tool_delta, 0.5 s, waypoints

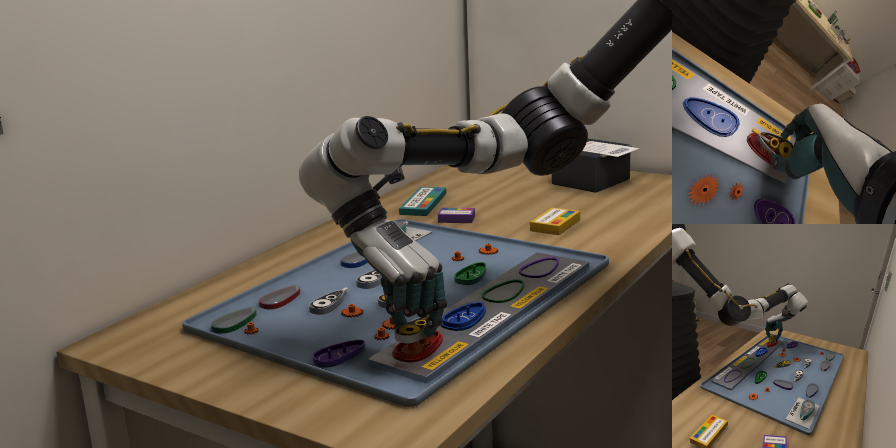R 63 492 1068, 1 100 0, 76 -1 -65, 17, tips 15 25 124, 15 69 125, 6 44 65, -10 42 57, -22 42 52. Base. Camera 546, -2 31 95, 100 8 0

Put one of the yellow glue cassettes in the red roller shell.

R501499504501500499485t500507499i501493499m500500500r500500500l501499501 B500500500
